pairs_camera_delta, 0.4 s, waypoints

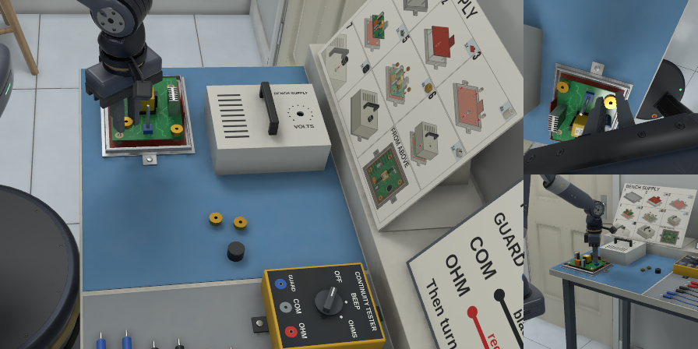R -220 -88 1138, -12 66 75, -73 46 -51, 19. Base. Camera 886, 13 -65 -74

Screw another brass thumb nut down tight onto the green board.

position x=-29 y=-1 z=+22 rotation rx=+2.9 ry=-13.8 rz=-15.0 grip=-19 | base forward=+0 left=+0 turn_left=+0.0
